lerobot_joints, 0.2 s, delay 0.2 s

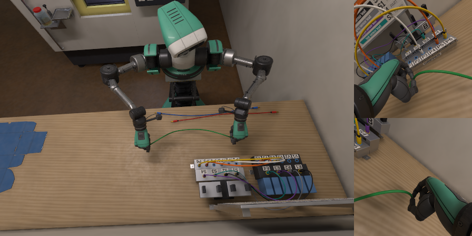R joints 130 51 -107 93 -98 62 -135, 647 -221 99, 3 3 -100, 100 1 3, 0, tips 18 38 106, 19 53 108, 7 45 62, -10 43 56, -22 42 51. L joints 125 58 -99 97 79 -66 45, 626 243 100, 2 -6 -100, -100 -2 -2, 0, tips 18 -38 107, 20 -53 109, 6 -45 63, -10 -43 56, -22 -42 51. Torso joints 156. Base. Camera 933 -32 1003, -45 -3 -89, 4 100 -5
{"right_j1.pos": 130.2, "right_j2.pos": 50.9, "right_j3.pos": -107.3, "right_j4.pos": 92.6, "right_j5.pos": -98.4, "right_j6.pos": 62.4, "right_j7.pos": -134.9, "right_grip.pos": 0, "right_thumb_x.pos": 18.5, "right_thumb_y.pos": 37.6, "right_thumb_z.pos": 106.3, "right_index_x.pos": 18.9, "right_index_y.pos": 53.1, "right_index_z.pos": 108.1, "right_middle_x.pos": 6.7, "right_middle_y.pos": 44.8, "right_middle_z.pos": 62.3, "right_ring_x.pos": -10.4, "right_ring_y.pos": 42.8, "right_ring_z.pos": 55.7, "right_little_x.pos": -22.1, "right_little_y.pos": 41.9, "right_little_z.pos": 51.0, "left_j1.pos": 125.4, "left_j2.pos": 57.8, "left_j3.pos": -99.5, "left_j4.pos": 97.3, "left_j5.pos": 79.4, "left_j6.pos": -66.5, "left_j7.pos": 44.9, "left_grip.pos": 0, "left_thumb_x.pos": 18.4, "left_thumb_y.pos": -38.3, "left_thumb_z.pos": 106.6, "left_index_x.pos": 19.6, "left_index_y.pos": -53.5, "left_index_z.pos": 108.6, "left_middle_x.pos": 6.3, "left_middle_y.pos": -44.6, "left_middle_z.pos": 62.7, "left_ring_x.pos": -9.7, "left_ring_y.pos": -42.6, "left_ring_z.pos": 55.9, "left_little_x.pos": -21.9, "left_little_y.pos": -42.1, "left_little_z.pos": 50.8, "t1.pos": 155.9, "forward.pos": 0.0, "left.pos": 0.0, "turn_left.pos": 0.0}

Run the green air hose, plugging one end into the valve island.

{"right_j1.pos": 130.6, "right_j2.pos": 50.1, "right_j3.pos": -103.2, "right_j4.pos": 96.2, "right_j5.pos": -92.9, "right_j6.pos": 60.9, "right_j7.pos": -121.9, "right_grip.pos": 0, "right_thumb_x.pos": 19.0, "right_thumb_y.pos": 49.6, "right_thumb_z.pos": 99.4, "right_index_x.pos": 21.4, "right_index_y.pos": 40.5, "right_index_z.pos": 100.1, "right_middle_x.pos": 6.8, "right_middle_y.pos": 44.6, "right_middle_z.pos": 63.0, "right_ring_x.pos": -10.6, "right_ring_y.pos": 43.1, "right_ring_z.pos": 55.5, "right_little_x.pos": -22.2, "right_little_y.pos": 42.1, "right_little_z.pos": 50.0, "left_j1.pos": 124.9, "left_j2.pos": 60.8, "left_j3.pos": -95.5, "left_j4.pos": 95.7, "left_j5.pos": 88.2, "left_j6.pos": -63.3, "left_j7.pos": 46.5, "left_grip.pos": 0, "left_thumb_x.pos": 19.1, "left_thumb_y.pos": -48.7, "left_thumb_z.pos": 100.3, "left_index_x.pos": 20.8, "left_index_y.pos": -42.4, "left_index_z.pos": 101.3, "left_middle_x.pos": 6.3, "left_middle_y.pos": -44.5, "left_middle_z.pos": 62.9, "left_ring_x.pos": -9.7, "left_ring_y.pos": -42.9, "left_ring_z.pos": 55.6, "left_little_x.pos": -21.3, "left_little_y.pos": -41.3, "left_little_z.pos": 51.4, "t1.pos": 155.6, "forward.pos": 0.1, "left.pos": 0.0, "turn_left.pos": 0.0}
